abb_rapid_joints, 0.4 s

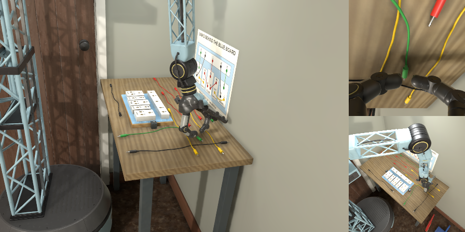R joints 33 83 3 90 12 -13 -68, 650 -360 27, 28 -18 -94, 90 40 18, 14, tips 0 -20 158, 30 124 158, 0 18 160, -30 124 158. Torso joints 904. Camera 265 -1342 616, 24 86 -44, 97 -23 8
MoveAbsJ [33.3,83.2,2.7,90.0,12.3,-12.8,-68.5], vmax, fine, tool0;
g_MoveTo 14.2;
Set_thumb [0.0,-20.0,158.2];
Set_index [30.3,124.0,157.6];
Set_middle [0.0,17.5,159.9];
Set_ring [-30.3,123.8,157.8];
Set_torso [903.7];

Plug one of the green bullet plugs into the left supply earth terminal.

MoveAbsJ [39.5,83.6,5.4,92.3,-14.7,-19.2,-84.9], vmax, fine, tool0;
g_MoveTo 14.7;
Set_thumb [0.0,-19.4,158.2];
Set_index [30.3,124.8,156.8];
Set_middle [0.0,17.7,159.8];
Set_ring [-30.3,124.2,157.9];
Set_torso [904.6];
